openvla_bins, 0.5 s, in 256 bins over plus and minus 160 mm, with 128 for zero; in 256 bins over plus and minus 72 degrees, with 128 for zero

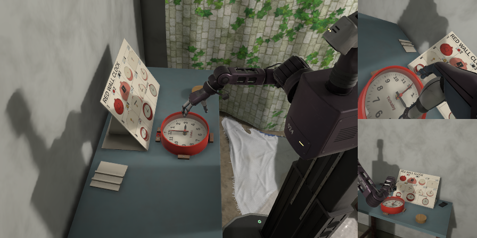R 71 -28 1322, -8 71 70, -96 13 -24, 81, tips 13 -11 103, 20 89 104, 5 90 105, -9 34 55, -18 33 50. Base. Camera 1092, 1 -70 -72

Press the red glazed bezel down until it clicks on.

134 123 123 128 128 128 255 128 128 128 128 128 128 128 128 128 128 128 128 128 128 128 128 128 128
